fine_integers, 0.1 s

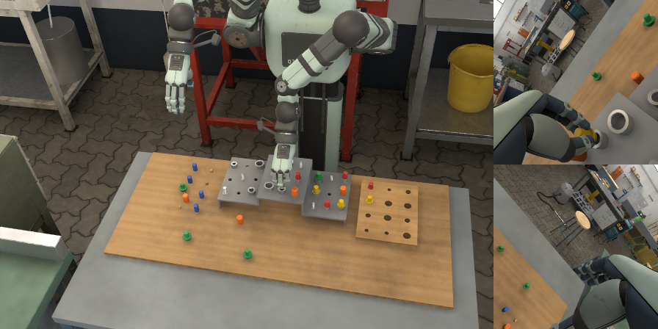R 503 -253 1253, 0 0 -100, 100 0 0, 81, tips 13 -10 103, 18 89 104, 3 90 105, -11 90 102. L 503 -12 982, 6 4 -100, -100 0 -6, 6, tips 13 -29 104, 20 -46 105, 5 -49 106, -8 -35 50. Base. Camera 1514 213 2103, -67 -21 -71, -23 97 -7
50278,-25318,125310,-22207,-22199,-1,8060,1252,-1034,10329,1776,8898,10428,330,8962,10529,-1055,8989,10218,50345,-1158,98236,-21656,21727,-203,625,1310,-2872,10446,1960,-4637,10527,466,-4877,10561,-826,-3499,5049,0,0,0

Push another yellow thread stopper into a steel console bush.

50323,-25248,125302,-22206,-22202,12,8060,1251,-1032,10330,1776,8897,10428,329,8961,10529,-1056,8988,10219,50412,-1093,97501,-21676,21726,-187,0,1217,-3374,10345,1882,-4270,10397,466,-4724,10504,-824,-3453,5062,-8,3,1
